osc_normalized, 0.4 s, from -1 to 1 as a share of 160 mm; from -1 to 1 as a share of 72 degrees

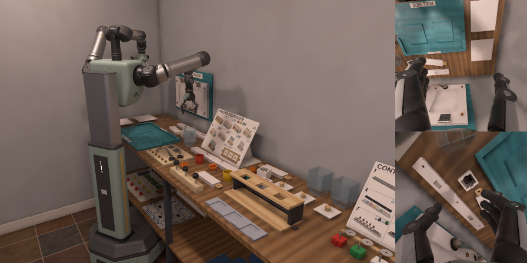R 491 -282 1028, -1 0 -100, -42 91 1, 76, tips 0 -48 145, 23 46 146, 0 46 146, -23 46 146. L 577 185 1285, -1 0 -100, 64 77 -1, 126, tips 0 76 145, 23 -74 147, 0 -74 147, -23 -74 147. Base. Camera -1479 -1315 1619, 85 42 -32, 44 -90 0

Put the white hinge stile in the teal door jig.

[0.175, -0.004, -0.235, -0.002, -0.007, 0.219, -0.21, 0.000, 0.000, 0.000, 0.000, 0.000, 0.000, 0.000, 0.000, 0.000, 0.000, 0.000, 0.000, 0.000, 0.000, 0.000, 0.000, 0.000, 0.000, -1.00, 0.000, 0.000, 0.000, 0.000, 0.000, 0.000, 0.000, 0.000, 0.000, 0.000, 0.000, 0.000, 0.000, 0.000, 0.000]
